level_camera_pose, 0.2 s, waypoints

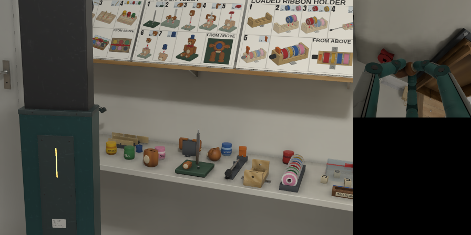R -433 585 2053, -24 96 15, -39 5 -92, 20, tips 0 -22 152, 10 6 152, -18 11 152. Base. Camera 641, 1 24 97, 100 -2 0
R392646763476596515461505408020t500500500i500500500m500500500 B500500500

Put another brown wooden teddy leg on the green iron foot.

R399643761466592521438495422005t500504498i495498497m507496497
